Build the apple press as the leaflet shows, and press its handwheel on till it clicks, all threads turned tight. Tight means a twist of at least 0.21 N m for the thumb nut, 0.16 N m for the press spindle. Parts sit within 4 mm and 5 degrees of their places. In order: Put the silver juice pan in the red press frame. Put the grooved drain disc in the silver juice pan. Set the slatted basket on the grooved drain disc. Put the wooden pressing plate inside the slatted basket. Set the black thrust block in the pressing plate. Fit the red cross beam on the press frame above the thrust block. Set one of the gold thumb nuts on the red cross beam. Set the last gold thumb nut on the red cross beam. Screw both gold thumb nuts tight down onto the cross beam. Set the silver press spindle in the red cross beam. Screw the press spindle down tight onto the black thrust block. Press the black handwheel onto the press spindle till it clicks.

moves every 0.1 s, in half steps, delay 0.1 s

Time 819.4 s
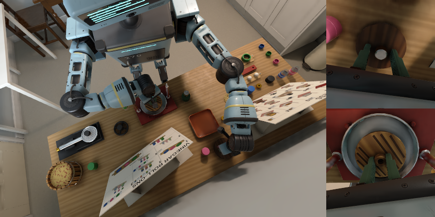C569 R467704338500600500420500440023e396639312 L564709272500600500593500538043e561645348

R502508499
R500508500
hold
hold
R500502500500500500521 L500500500499500498460
L500500500499500498460
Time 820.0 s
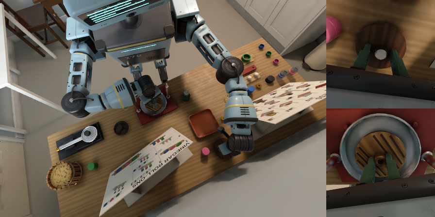C569 R467706338500600500420500440023e396640312 L564710272500600500593500538043e561645348

L500500500500500500463
hold
R500492500 L500492500
R500466500 L500470500
R500434500 L498444501
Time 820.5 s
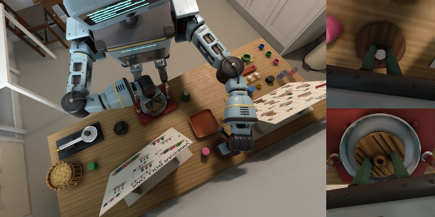C569 R467706338500600500420500440044e396640312 L564709272500600500593500538023e561645348

R500404500 L495428504
R498382501 L492424507
R498374501e497426508 L483430516
R494374496e491426510 L469436525
R480384487 L452442541501498502500
